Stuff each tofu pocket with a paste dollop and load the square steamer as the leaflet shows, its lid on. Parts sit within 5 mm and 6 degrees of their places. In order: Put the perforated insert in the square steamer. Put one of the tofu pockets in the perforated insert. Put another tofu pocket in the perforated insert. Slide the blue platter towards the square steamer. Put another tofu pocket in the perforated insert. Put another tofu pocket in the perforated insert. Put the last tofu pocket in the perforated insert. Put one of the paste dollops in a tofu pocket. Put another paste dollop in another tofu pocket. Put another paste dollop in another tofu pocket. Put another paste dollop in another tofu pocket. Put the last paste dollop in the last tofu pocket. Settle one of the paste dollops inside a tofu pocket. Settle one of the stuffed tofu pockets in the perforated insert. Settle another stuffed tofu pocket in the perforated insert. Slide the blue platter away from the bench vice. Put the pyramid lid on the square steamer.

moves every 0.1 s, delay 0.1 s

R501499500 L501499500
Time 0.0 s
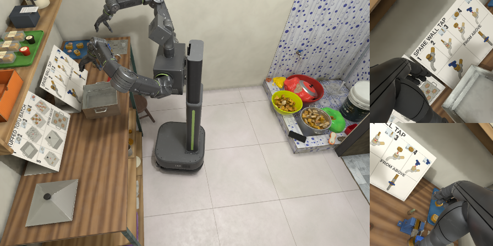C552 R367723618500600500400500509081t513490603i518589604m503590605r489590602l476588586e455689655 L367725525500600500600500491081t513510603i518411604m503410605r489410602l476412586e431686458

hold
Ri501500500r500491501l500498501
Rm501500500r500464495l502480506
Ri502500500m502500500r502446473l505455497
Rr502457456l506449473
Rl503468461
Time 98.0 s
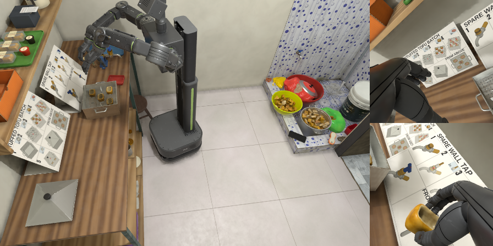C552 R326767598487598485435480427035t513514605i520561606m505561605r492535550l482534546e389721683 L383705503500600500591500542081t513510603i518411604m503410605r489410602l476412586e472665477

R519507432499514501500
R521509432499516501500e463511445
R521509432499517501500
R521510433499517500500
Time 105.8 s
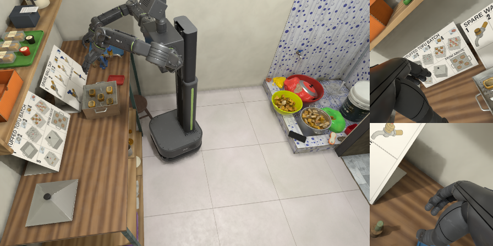C552 R317778654497599486400496491031t513517604i520561605m506561605r492534556l482533550e407722695 L383705503500600500591500542081t513510603i518411604m503410605r489410602l476412586e472665477

R494546540511505498500
R496550528510504499500
R498547517507503499500
R500539508
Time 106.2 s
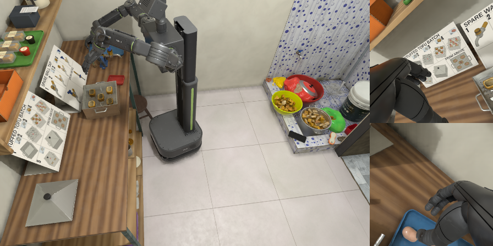C552 R314793667500600497400500496031t513517604i520561605m506561605r492534556l482533550e405722694 L383705503500600500591500542081t513510603i518411604m503410605r489410602l476412586e472665477

R501527503
R502514500
hold
hold
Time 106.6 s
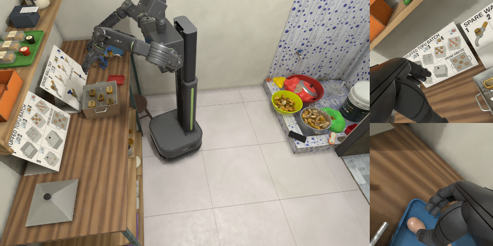C552 R314802669500600499400500497031t513517604i520561605m506561605r492534556l482533550e401722691 L383705503500600500591500542081t513510603i518411604m503410605r489410602l476412586e472665477

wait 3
R501499499
R502498498
hold
hold
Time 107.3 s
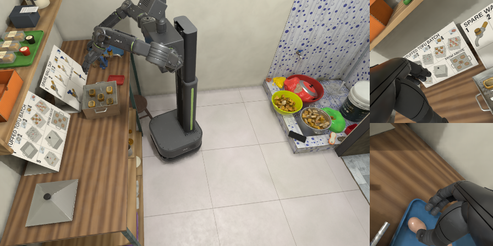C552 R314802669500600500400500497031t513517604i520561605m506561605r492534556l482533550e400722691 L383705503500600500591500542081t513510603i518411604m503410605r489410602l476412586e472665477

R501499499
hold
hold
R501507501501497500500
R501514502501495501500
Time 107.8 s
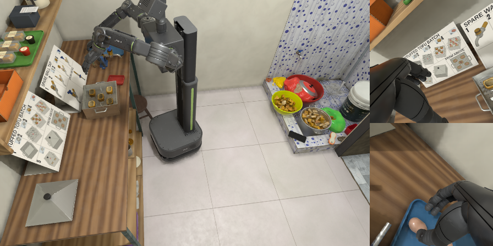C552 R314802668500600500400500497031t513517604i520561605m506561605r492534556l482533550e400722691 L383705503500600500591500542081t513510603i518411604m503410605r489410602l476412586e472665477

R501519502501495501500
R502518501500496500500
R502512500500498500500
hold
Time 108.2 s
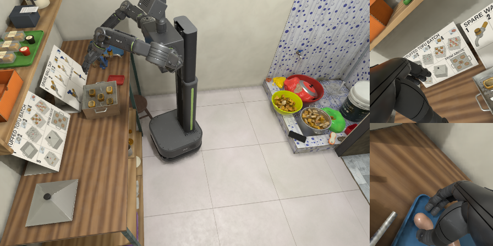C552 R314808669500600500400500492031t513517604i520561605m506561605r492534556l482533550e398723690 L383705503500600500591500542081t513510603i518411604m503410605r489410602l476412586e472665477

hold
Rt500503500i500497500m500497500
R501499499t500505500i500495500m500495500
Ri500495500m500495500
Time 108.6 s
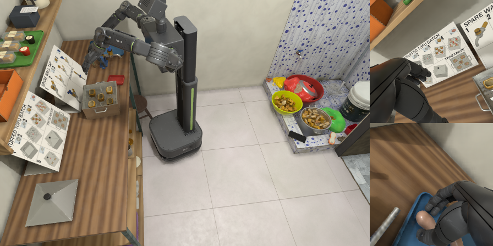C552 R315809669500600500400500492028t513519604i520559605m505560605r492534556l482533550e398723689 L383705503500600500591500542081t513510603i518411604m503410605r489410602l476412586e472665477

Rt500504500i500495500m500495500
Rt500504500i500495500m500495500
Rt500504500i500495500m500495500
Rt500499500i500499500m500497500
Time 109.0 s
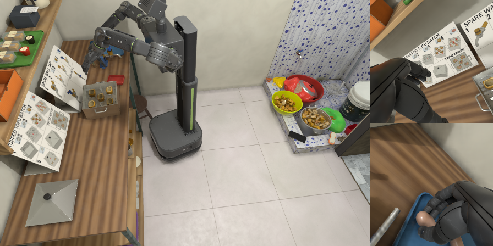C552 R314809669500600500400500492019t513523605i520554606m506554606r492534556l482533550e397723689 L383705503500600500591500542081t513510603i518411604m503410605r489410602l476412586e472665477

Rt500504499i500498499m500499499r500500499l500500499
R501498500r500500498l500500498
R501490499t500506499i500497499m500498499r500500497
R501480499l500500498
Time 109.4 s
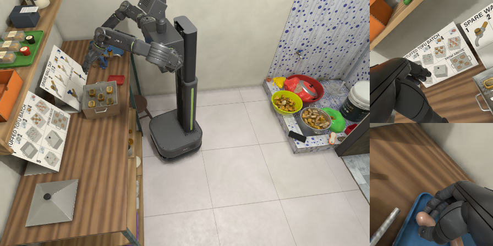C552 R314809669500600500400500492018t513523604i520553605m506553605r492534554l482533549e397723689 L383705503500600500591500542081t513510603i518411604m503410605r489410602l476412586e472665477

R502465497
R503454495r500501499
R504443489
R505438483
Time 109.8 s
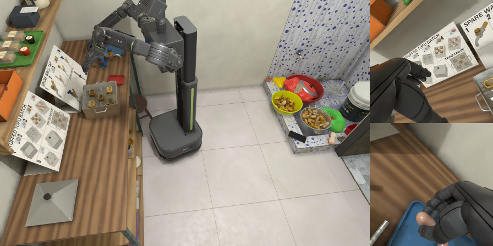C552 R315798668500600500400500492016t513524605i520552605m506553605r492534552l482533547e402722692 L383705503500600500591500542081t513510603i518411604m503410605r489410602l476412586e472665477

R507438474
R509442465500499500500
R511450455
R513459446
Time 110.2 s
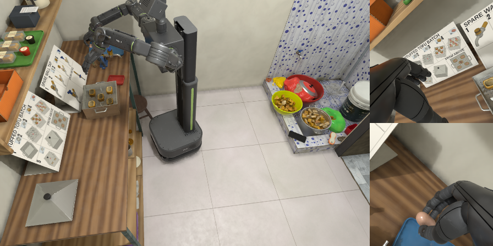C552 R317778660499600500400499491016t513524604i520552605m506553605r492535552l482533547e407721695 L383705503500600500591500542081t513510603i518411604m503410605r489410602l476412586e472665477

R515472439500498499500
R516483434
R516492432t502504499
R517498431500498500500
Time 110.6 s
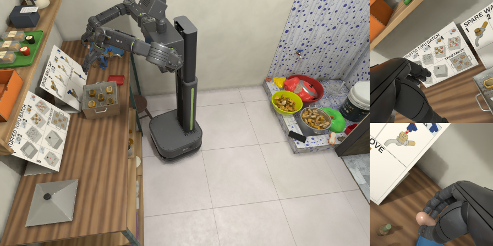C552 R321769640500600501401500490016t513524604i520552605m506553605r492535552l482533547e402720693 L383705503500600500591500542081t513510603i518411604m503410605r489410602l476412586e472665477

R517501431
R517503431499498500500e464491470
R517505431e462490465
R517506432499498500500e462490461
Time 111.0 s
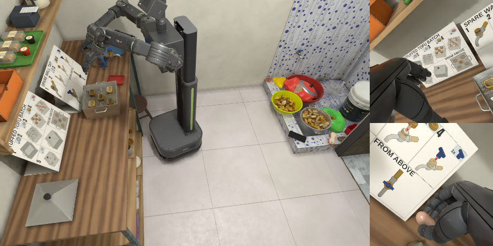C552 R326770617500600501401500488016t514524604i520552605m506552605r492535552l482533547e391718685 L383705503500600500591500542081t513510603i518411604m503410605r489410602l476412586e472665477

R517507432e462493456
R517507432e463495451
R517508432500498500500e465498448
R517509432t499504499e468498445
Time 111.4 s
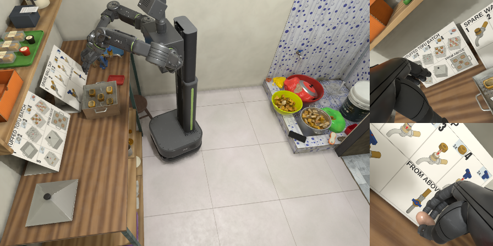C552 R331772594500600501401500487016t514524604i520552605m506552605r492535552l482533547e379715671 L383705503500600500591500542081t513510603i518411604m503410605r489410602l476412586e472665477

R517509432499498500500e471496438
R517510432e476485435
R517510433499498500500e481483432
R517510434e486487431
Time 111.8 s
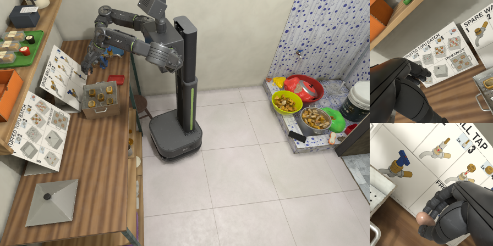C552 R336776572500600500401500485016t513524604i520552605m506552605r492535552l482533547e369713652 L383705503500600500591500542081t513510603i518411604m503410605r489410602l476412586e472665477

R516510438e491491433
R515510444500499500500e496494437
R512508455
R509505466
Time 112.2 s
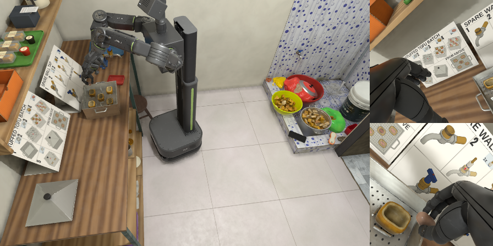C552 R340779551500600501401500484016t513524604i520552605m506552605r492535552l482533547e365709629 L383705502500600500591500542081t513510603i518411604m503410605r489410602l476412586e472665477

R505502480499499500500
R503501491
hold
hold
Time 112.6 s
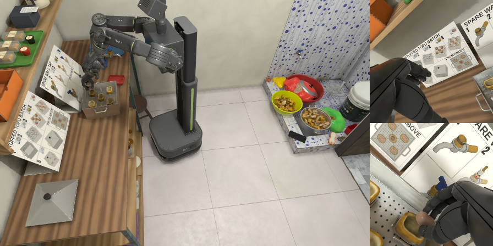C552 R342781544500600500401501483016t513524604i520552605m506552605r492535552l482533547e365709620 L383705502500600500591500542081t513510603i518411604m503410605r489410602l476412586e472666477

Rt501504499
hold
hold
hold
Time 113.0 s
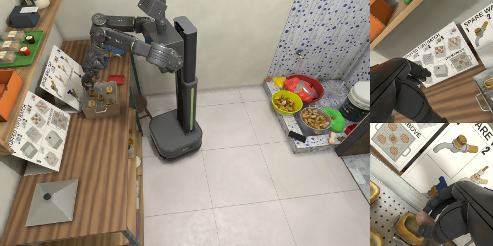C552 R342781544500600500401500483016t513524604i520552605m506552605r492535552l482533547e365710620 L383705502500600500591500542081t513510603i518411604m503410605r489410602l476412586e472666477

R500500502
R500500503
hold
hold
hold
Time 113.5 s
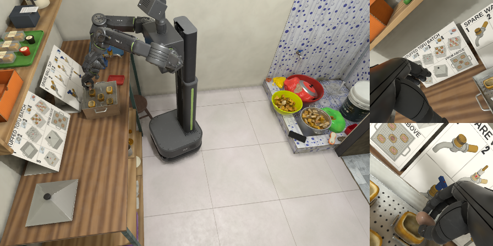C552 R342781545500600500401500483016t513524604i520552605m506552605r492535552l482533547e365710620 L383705502500600500591500542081t513510603i518411604m503410605r489410602l476412586e472666477

hold
R501507500500499501500
R501515499500498501500
R501519499
R500518500
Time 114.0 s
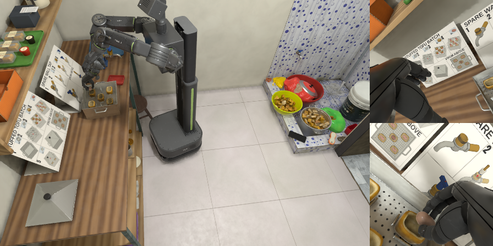C552 R342783545500600500402500482016t513524604i520552605m506552605r492535552l482533547e365711620 L383705502500600500591500542081t513510603i518411604m503410605r489410602l476412586e472666477

R500511501t500501500i500499500m500499500
Rt500499500i500501500m500501500
Rt500498500i500502500m500502500
R502500501t500498500i500502500m500502500
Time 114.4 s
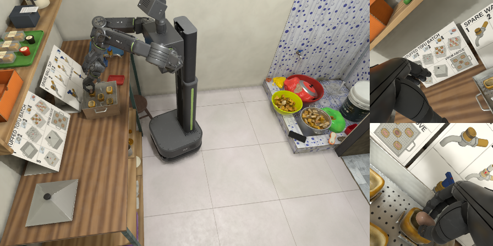C552 R342788544500600500402500481017t513523604i521553605m506553605r492535552l482533547e364714619 L383705502500600500591500542081t513510603i518411604m503410605r489410602l476412586e472666477

Rt500498500i500503500m500503500
Rt500496500i500506500m500506500r500500501
Rt500497500l500500501
Rr500500502
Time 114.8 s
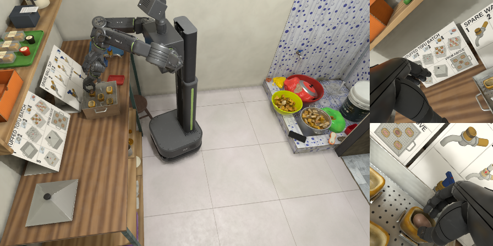C552 R342788544500600500402500481024t513521604i520557605m506557605r492535552l482533547e364714619 L383705502500600500591500542081t513510603i518411604m503410605r489410602l476412586e472666477

Rl501499502
R500498501
R499493501r500500501l500500501
R498488502l500500501
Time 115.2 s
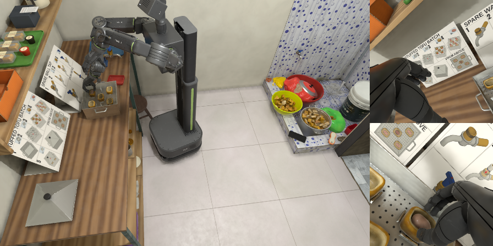C552 R342788544500600500402500481029t513519604i520560605m506560605r492535554l482532549e364714619 L383705502500600500591500542081t513510603i518411604m503410605r489410602l476412586e472666477

R494483505r500499501e500490506
R490482508e500489509
R487484510e501488509
R488488510e501492509
